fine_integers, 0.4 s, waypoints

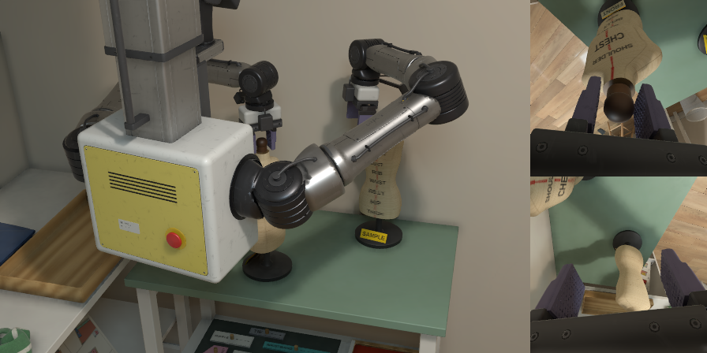R 539 -199 410, -6 8 -99, -81 -59 0, 86. L 392 3 371, 0 0 -100, 74 -68 0, 39. Base. Camera -1025 -772 1126, 78 42 -46, 46 -89 -4
53932,-19882,40955,-27547,13972,1366,8570,39181,317,37116,-28739,-12623,-47,3872,0,0,0

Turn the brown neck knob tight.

53926,-19889,40942,-27549,13971,1366,8570,39146,271,37146,-19616,-24498,-34,3790,-56,-11,0
